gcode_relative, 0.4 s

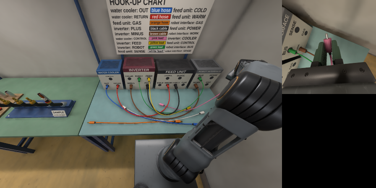R 420 -416 241, 33 -54 -78, -86 -51 0, 16. Base. Camera 17 164 628, 65 -2 -76, -3 -100 0

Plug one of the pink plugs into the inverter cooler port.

G91 G1 X4.8 Y-7.2 Z91.5 A-8.7 B-5.3 C3.6 S0.0
